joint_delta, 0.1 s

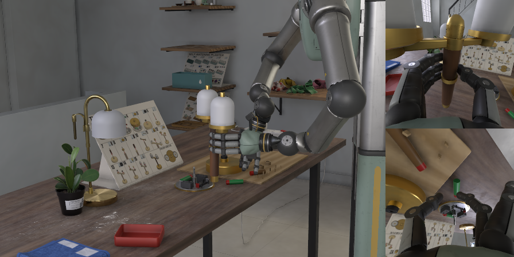R joints 35 42 -95 114 -27 -63 15, 335 -105 67, 33 9 -94, -27 96 0, 26, tips 0 -23 145, 23 101 130, 0 21 146, -23 102 129. L joints -12 49 -69 110 68 8 119, 401 210 237, 99 -17 -1, -17 -99 1, 22, tips 0 21 144, 23 -19 146, 0 -19 146, -23 -22 146. Torso joints 898. Base. Camera 194 1964 653, 15 -97 -21, -99 -15 -2

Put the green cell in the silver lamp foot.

R485458550468423488535499t500500500i500501499m500500500r500500500 L499501500502501500499485t500472487i500517494m500517493r500518493 B500500500
